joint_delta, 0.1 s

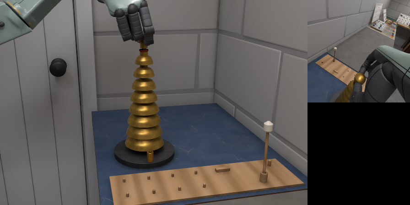R joints -15 14 115 -43 -111 82, 595 -5 283, 31 3 -95, 11 -99 0, 11, tips 22 35 129, 23 76 131, 8 54 76, -13 51 67. Torso joints 837. Base. Camera 411 -748 400, 26 91 -32, 96 -27 0

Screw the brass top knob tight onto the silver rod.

R501501499501499496489t500503499i501495498m500500500r500500501 B500500500
